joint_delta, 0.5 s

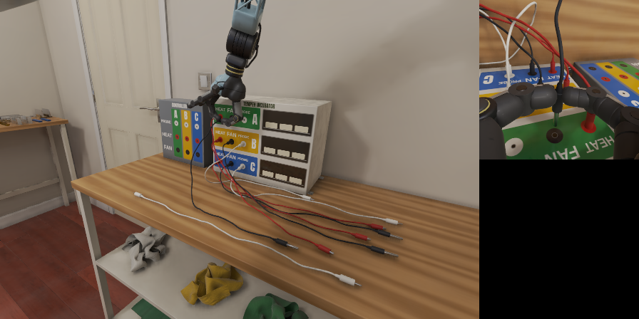R joints 16 62 32 99 -22 21 -71, 740 186 1062, 5 34 -94, -4 94 34, 4, tips 0 -15 156, 30 127 155, 0 12 158, -30 126 156. Torso joints 836. Camera 39 -326 1222, 81 49 -33, 53 -85 3

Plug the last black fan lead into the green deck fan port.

R498506502482500511498496t500519488i500499500m500471479r500500500
